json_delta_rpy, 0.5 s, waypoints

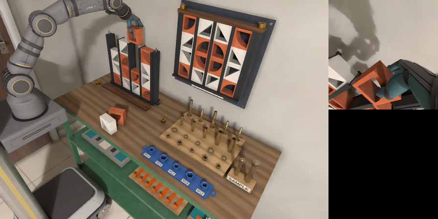R 638 -123 1190, 10 -6 -99, 99 -6 11, 23, tips 12 22 104, 18 54 105, 4 61 105. Base. Camera -175 -941 1599, 63 46 -63, 62 -78 4

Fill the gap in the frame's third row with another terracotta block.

{"arm": {"position": {"x": 7.9, "y": -1.2, "z": -0.6}, "rotation": {"roll": -0.1, "pitch": -0.5, "yaw": -0.2}, "grip": 0.10, "thumb": {"thumb_x": 1.3, "thumb_y": 8.5, "thumb_z": -1.6}, "index": {"index_x": -0.3, "index_y": -5.5, "index_z": -1.3}, "middle": {"middle_x": 0.0, "middle_y": -2.7, "middle_z": -0.8}}, "base": {"forward": 0.0, "left": 0.1, "turn_left": 0.0}}
